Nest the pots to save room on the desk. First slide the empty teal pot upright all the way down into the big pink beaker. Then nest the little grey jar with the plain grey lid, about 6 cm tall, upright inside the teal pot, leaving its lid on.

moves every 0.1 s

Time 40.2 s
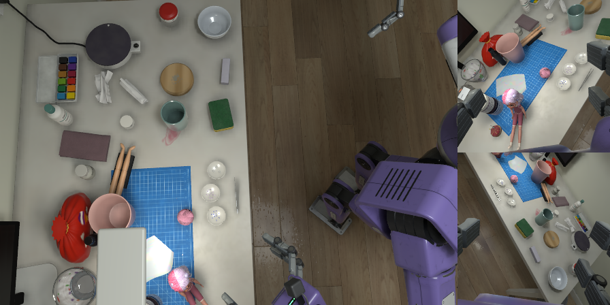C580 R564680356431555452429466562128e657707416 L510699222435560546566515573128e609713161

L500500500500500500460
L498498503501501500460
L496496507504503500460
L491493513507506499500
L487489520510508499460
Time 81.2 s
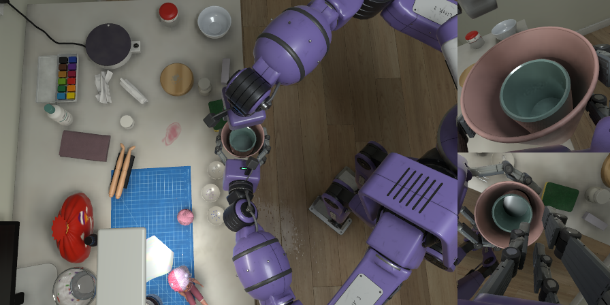C580 R507730311495600506476493597013e573672363 L509757307503540592599511492106e546717177

R489497534498506513540
R489500536498507515537
R490506533498507516500
R492511530498507517500
R494513527498508517500
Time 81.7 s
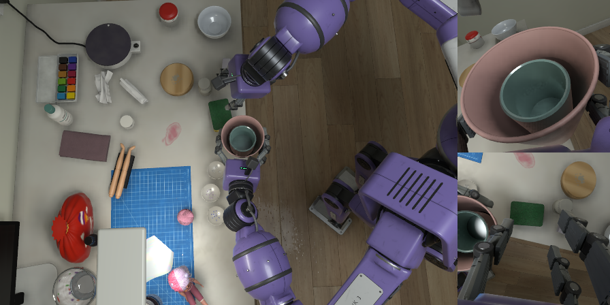C580 R501733330464593505492492599057e584675382 L509757307503540592599511492106e546717177

R496515525498508517500
R497516524498507517500
R497518523498507517500
R496520523498507517500
R493524523497507517500e519528516
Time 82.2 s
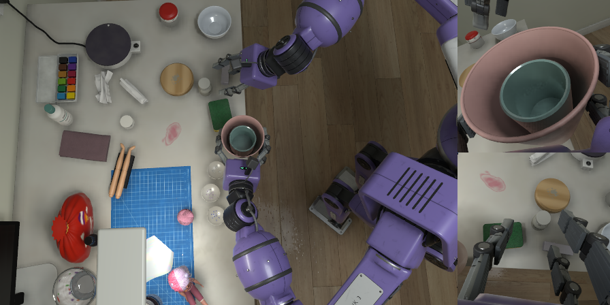C580 R499741342439579508507495600057e596686396 L509757307503540592599511492106e546717177

R490529522498507515500e516533511
R488533516499505511500e508533503
R486533511499503507500e502529498
R487527506500502504500
R490519503
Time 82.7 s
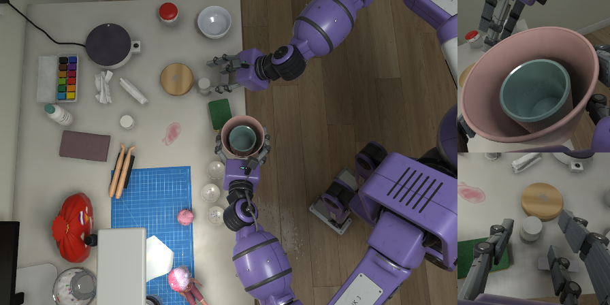C580 R492758350427567511516500599057e600701397 L509758307503540592599511492106e546717177

R495509501500500500500
hold
R500500500
hold
R499501500
R496505501
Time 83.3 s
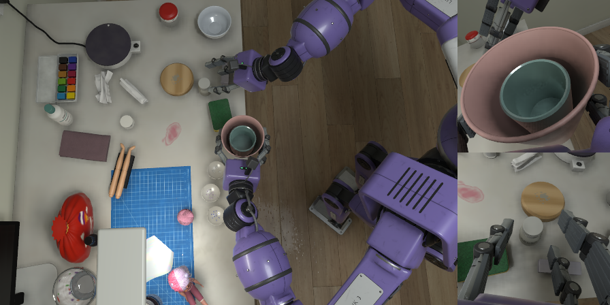C580 R491760350427567511516500599057e600703397 L509757307503540592599511492106e546717177

R493510501
R490513502
R489513502
R489511502
R490510501
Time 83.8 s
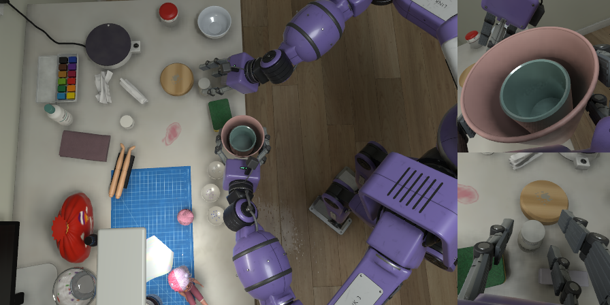C580 R486766351427567511516500599057e597707393 L509757307503540592599511492106e546717177

R491509502e494502494
R492508501
R495504501
hold
hold
hold
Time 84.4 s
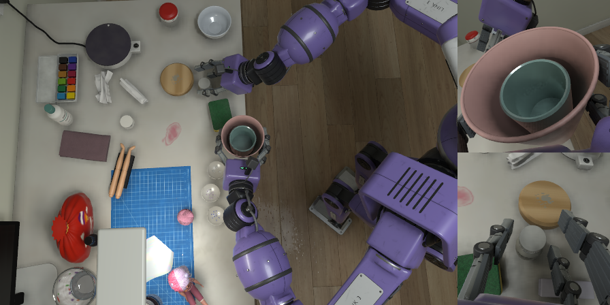C580 R482770352427567511516500599057e595708391 L509757307503540592599511492106e546717177

hold
R500500500500500500460
R500500500500500500460
R500500500500500500460
hold
R500500500500500500460
R500499500500500500460
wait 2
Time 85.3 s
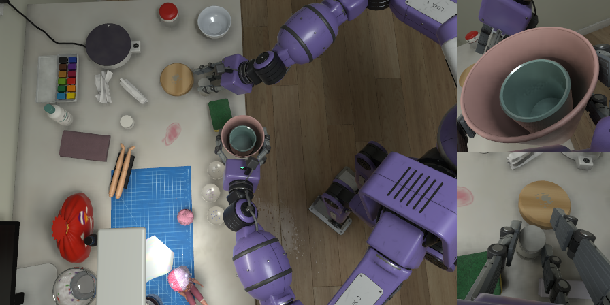C580 R482770352427567512516500599036e595708391 L509757307503540592599511492106e546717177

R500500500
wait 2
R504492499
R508482498
R513473497501498501500
R518468493503494502500e510478514
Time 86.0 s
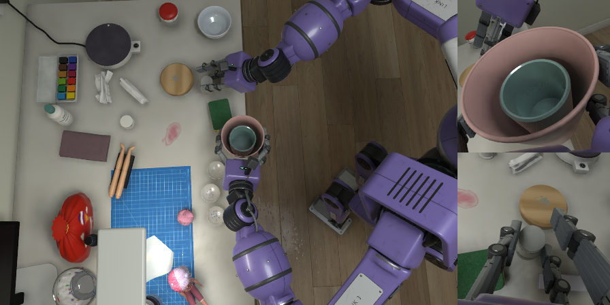C580 R485763351426567511514500599036e597705394 L509757307503540592599511492106e546717177

R521469489505489503500
R522471485506485504500
R523475484507484505500
R522477484508483505500
R522478483508483505500e516480512 L500499500500500503500
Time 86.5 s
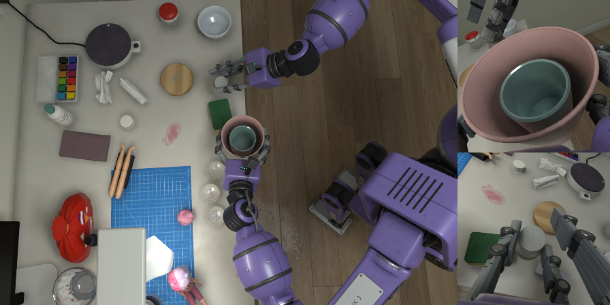C580 R497748343420560498489488599036e606695402 L509757307503540592599511492106e546717177

R522477484507483505500 L500498500500500506500
R522477484507483505500 L500498500500500508500
R522478484508483504500 L500498500501500511500
R522478483508483505500e515475508 L500497499501500514500
R522478483507483505500e516476507 L500497499501501516500
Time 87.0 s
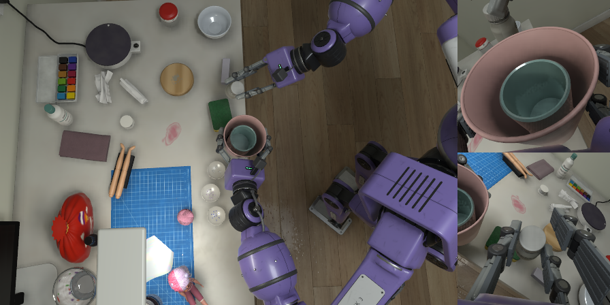C580 R509735334418553481461471587036e615683408 L509757307496539592595529492106e548717176

R522478483507483504500e516476506 L500496499501501516500
R522477483507483505500e514473503 L500496500502500516500
R522481480508483505500 L500497500502499516500
R521484477508483505500 L500497500502500516500
R520489471507483504500 L500497500501500515500
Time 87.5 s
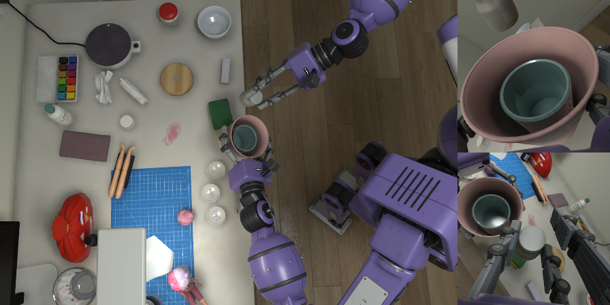C580 R522724324422550462440455566036e622671410 L509755307485533593582557493106e553719174

R520495465507483504500e495497498 L500498499501500513500
R518503458507484505500 L500498499501500509500
R514510456506485505500e477520492 L500498500500500506500
R505517464505488503500e477528493
R496523475503492502500e479535492 L500500500500500501500
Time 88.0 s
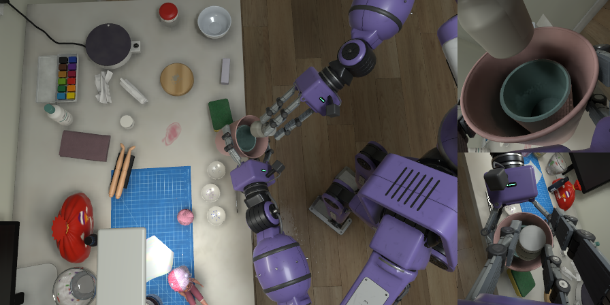C580 R530726304430550448429444542036e613677406 L509754307480529593572570494106e554719173

R491522487501496501500
R490516497
R494508501
hold
R500500500
